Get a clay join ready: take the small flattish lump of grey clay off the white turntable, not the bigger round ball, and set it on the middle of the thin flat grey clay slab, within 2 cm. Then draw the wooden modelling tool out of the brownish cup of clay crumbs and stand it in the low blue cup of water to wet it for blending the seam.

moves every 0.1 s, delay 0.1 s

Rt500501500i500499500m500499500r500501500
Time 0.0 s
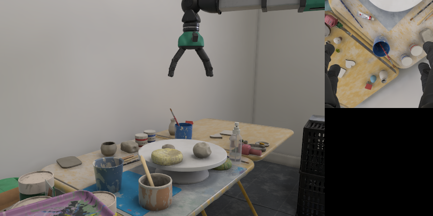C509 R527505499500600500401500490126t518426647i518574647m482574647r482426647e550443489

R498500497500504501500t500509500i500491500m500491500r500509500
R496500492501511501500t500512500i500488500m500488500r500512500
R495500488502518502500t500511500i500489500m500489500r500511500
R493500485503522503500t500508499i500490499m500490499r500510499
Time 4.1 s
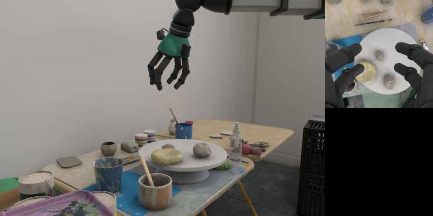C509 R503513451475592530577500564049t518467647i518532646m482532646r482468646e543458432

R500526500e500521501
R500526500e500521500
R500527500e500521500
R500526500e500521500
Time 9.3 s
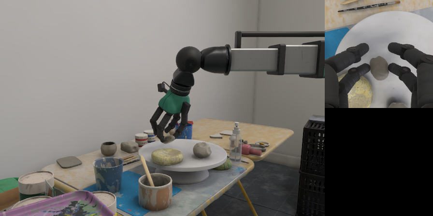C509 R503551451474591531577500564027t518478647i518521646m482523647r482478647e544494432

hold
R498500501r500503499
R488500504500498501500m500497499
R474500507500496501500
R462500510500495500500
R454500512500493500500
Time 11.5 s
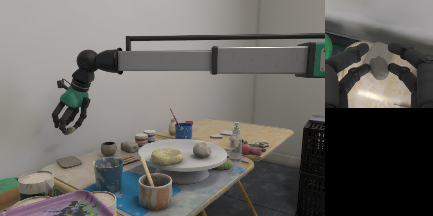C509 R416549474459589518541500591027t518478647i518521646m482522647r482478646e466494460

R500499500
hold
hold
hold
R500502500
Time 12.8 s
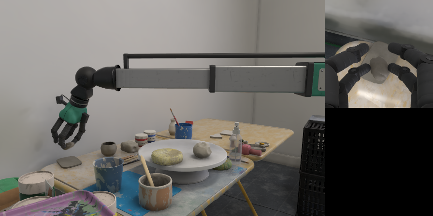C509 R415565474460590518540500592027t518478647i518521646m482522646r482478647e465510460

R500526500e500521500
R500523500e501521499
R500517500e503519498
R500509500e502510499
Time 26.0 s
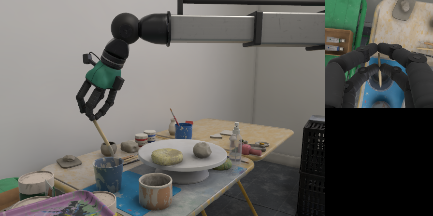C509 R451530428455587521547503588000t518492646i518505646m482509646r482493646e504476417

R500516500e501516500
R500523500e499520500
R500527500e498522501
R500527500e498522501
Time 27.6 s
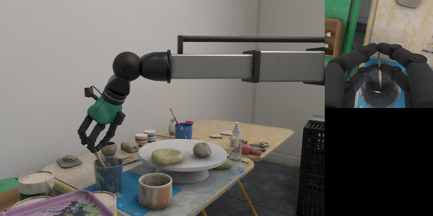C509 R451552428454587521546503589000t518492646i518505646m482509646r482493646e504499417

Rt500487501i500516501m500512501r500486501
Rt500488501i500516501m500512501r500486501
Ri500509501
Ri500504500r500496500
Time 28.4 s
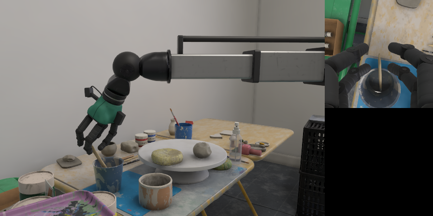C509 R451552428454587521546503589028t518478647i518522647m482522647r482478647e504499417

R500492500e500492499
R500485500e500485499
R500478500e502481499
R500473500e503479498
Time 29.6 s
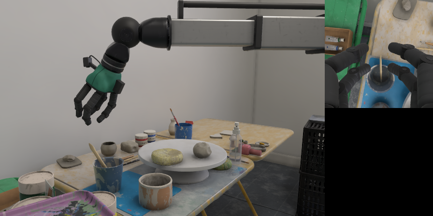C509 R451532428455587521546503589028t518478647i518522647m482522647r482478647e504479417

hold
hold
hold
hold
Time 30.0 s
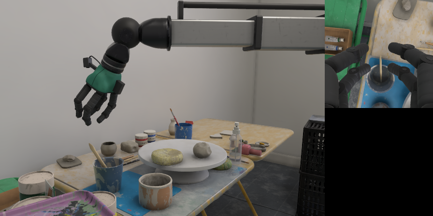C509 R451532428455587521546503589028t518478647i518522647m482522647r482478647e504479417

hold
hold
hold
hold
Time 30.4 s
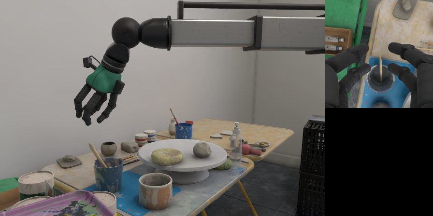C509 R451532428455587521546503589028t518478647i518522647m482522647r482478647e504479417

done
